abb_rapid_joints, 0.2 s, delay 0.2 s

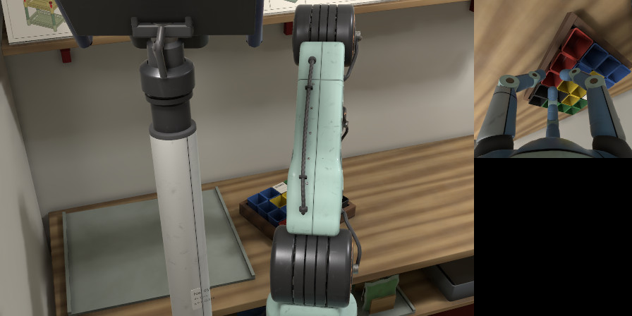R joints 34 35 109 14 28 -59, 408 -263 92, 9 1 -100, 97 24 9, 27, tips 0 -22 147, 19 10 146, -19 10 146. Torso joints 306. Base. Camera -593 375 996, 77 -33 -55, -40 -92 -1
MoveAbsJ [33.6,34.9,109.4,13.6,27.6,-58.9], vmax, fine, tool0;
g_MoveTo 27.2;
Set_thumb [0.0,-22.0,146.7];
Set_index [18.7,10.5,146.4];
Set_middle [-18.8,10.4,146.1];
Set_torso [306.1];
Set_base [0.0,0.0,0.0];

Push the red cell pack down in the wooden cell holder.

MoveAbsJ [30.8,26.8,116.8,14.1,24.6,-57.1], vmax, fine, tool0;
g_MoveTo 73.6;
Set_thumb [0.0,-45.0,146.7];
Set_index [38.3,21.6,146.3];
Set_middle [-38.3,22.4,146.1];
Set_base [-0.2,0.0,0.0];
